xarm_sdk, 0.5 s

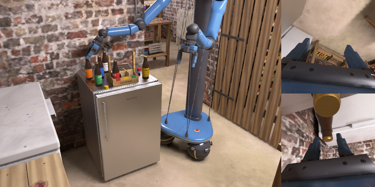R 728 -566 1045, 56 -33 -76, 50 87 0, 44. L 558 216 1094, 27 0 -96, 0 100 0, 94. Base. Camera 1939 913 1626, -71 -55 -44, -61 79 -1
right.set_servo_cartesian([727.9, -565.8, 1044.6, -179.7, 40.2, 150.2])
right.set_gripper_position(401)
left.set_servo_cartesian([557.9, 215.7, 1094.0, 179.9, 15.9, 179.8])
left.set_gripper_position(850)
base.move(0.0, 0.0, 0.0)

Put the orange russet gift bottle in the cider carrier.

right.set_servo_cartesian([727.9, -566.0, 1038.5, -180.0, 40.6, 150.0])
right.set_gripper_position(39)
left.set_servo_cartesian([557.8, 215.7, 1094.0, 179.9, 15.9, 179.8])
